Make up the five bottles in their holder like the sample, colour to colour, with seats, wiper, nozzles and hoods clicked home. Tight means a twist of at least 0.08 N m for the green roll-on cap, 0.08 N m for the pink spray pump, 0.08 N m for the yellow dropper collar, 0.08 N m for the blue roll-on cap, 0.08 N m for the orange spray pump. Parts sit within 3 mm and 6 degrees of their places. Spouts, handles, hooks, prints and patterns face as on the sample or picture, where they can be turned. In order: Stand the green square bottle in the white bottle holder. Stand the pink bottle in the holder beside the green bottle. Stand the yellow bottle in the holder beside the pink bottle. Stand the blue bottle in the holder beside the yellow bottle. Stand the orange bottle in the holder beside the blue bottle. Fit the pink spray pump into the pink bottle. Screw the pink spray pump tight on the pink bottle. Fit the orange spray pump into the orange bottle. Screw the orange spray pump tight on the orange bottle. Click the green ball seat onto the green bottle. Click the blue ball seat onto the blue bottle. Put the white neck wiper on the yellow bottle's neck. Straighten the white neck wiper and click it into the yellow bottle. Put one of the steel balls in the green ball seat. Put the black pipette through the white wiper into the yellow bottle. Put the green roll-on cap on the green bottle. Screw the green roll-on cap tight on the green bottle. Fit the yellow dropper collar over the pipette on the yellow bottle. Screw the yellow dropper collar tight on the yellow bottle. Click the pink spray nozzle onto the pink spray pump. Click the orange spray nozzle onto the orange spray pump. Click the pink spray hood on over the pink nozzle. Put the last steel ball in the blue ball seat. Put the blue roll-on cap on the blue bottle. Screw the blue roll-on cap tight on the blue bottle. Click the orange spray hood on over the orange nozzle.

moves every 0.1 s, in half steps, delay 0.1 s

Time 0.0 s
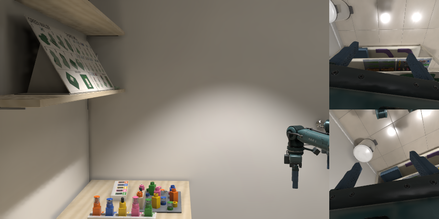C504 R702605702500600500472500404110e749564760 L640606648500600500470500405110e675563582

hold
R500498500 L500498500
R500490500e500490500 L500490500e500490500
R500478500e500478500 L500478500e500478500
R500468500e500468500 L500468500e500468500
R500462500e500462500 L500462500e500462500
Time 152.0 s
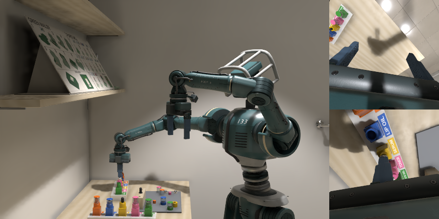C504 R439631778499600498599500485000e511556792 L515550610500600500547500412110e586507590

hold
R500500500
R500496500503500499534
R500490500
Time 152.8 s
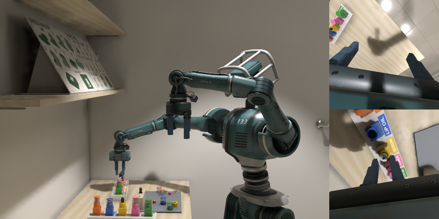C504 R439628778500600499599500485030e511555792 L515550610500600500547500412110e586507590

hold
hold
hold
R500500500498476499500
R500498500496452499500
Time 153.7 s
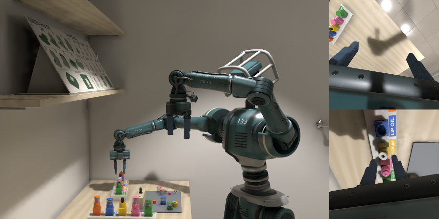C504 R439627778501600496597500524034e511555793 L515550610500600500547500412110e586507590

R498502499493442495500
R498502499495442496500
R498502499495442496500
R500502500496442494500
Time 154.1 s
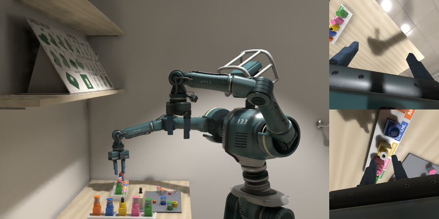C504 R439627778506600493577500564034e509556790 L515550610500600500547500412110e586507590

R499502502497442492500
R498502499496442494500
R498502499498444495500
R497502501498442493500
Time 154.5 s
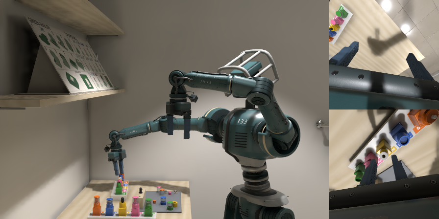C504 R439628778513599494543500590034e505558785 L515550610500600500547500412110e586507590

R498502499498442493500
R498502499498448493500
R497502501500468496500
R500502500501488498500
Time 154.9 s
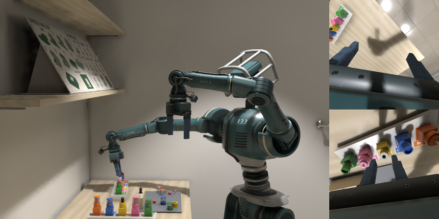C504 R438628778519598499502500600034e502559779 L515550610500600500547500412110e586507590

R500500500
hold
R500502500
R502514501
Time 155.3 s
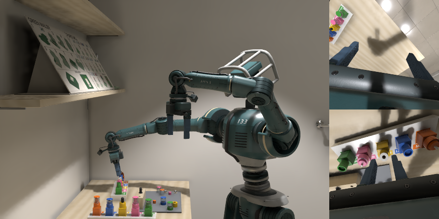C504 R438628778520598501497500600034e501559778 L515550610500600500547500412110e586507590

R504524501
R504524501
R503518499
hold
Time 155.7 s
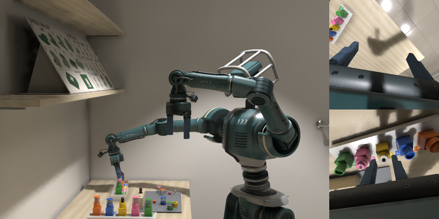C504 R439632778520598501497500600034e501561778 L515550610500600500547500412110e586507590

hold
hold
R500500500500500500466
hold
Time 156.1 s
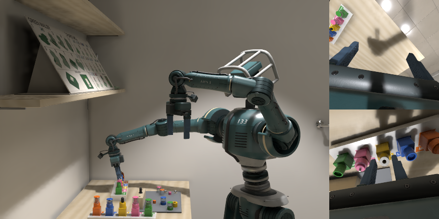C504 R439633778519598501497500600034e501561778 L515550610500600500547500412110e586507590

hold
hold
hold
hold
R497496501500500504500e503490510
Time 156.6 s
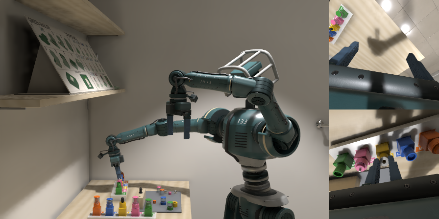C504 R439633778519598501497500600020e501561778 L515550610500600500547500412110e586507590

R496490500500500511500e514480526
R497486501500500517500
R499488502499500525500
R502492501498500529500
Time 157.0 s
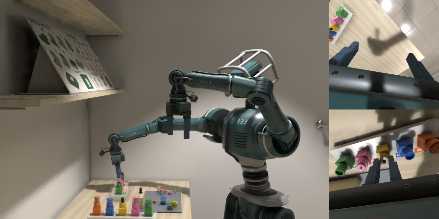C504 R438631778510600501497499600020e504558783 L515550610500600500547500412110e586507590

R503492499498500529500
R503492499499500530500
R503490499498500527500
R504492500497498518500
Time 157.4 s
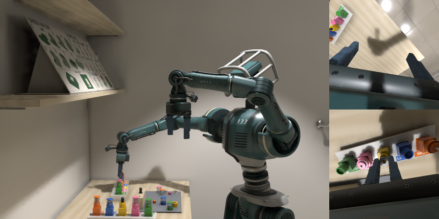C504 R439629778487599500498499600020e515556796 L515550610500600500547500412110e586507590

R503498499499500508500
hold
hold
hold
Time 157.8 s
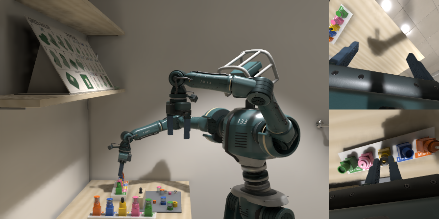C504 R439629778481598499498500600020e519555800 L515550610500600500547500412110e586507590

R502506501500500489500
R504510501502500477500
R502514501502500471500
R500512500502500473500
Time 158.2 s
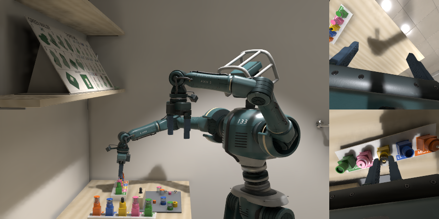C504 R440630778492600500498500600020e516556797 L515550610500600500547500412110e586507590

R498508499501500485500
R500506500
R499506502500500500500
R496504500
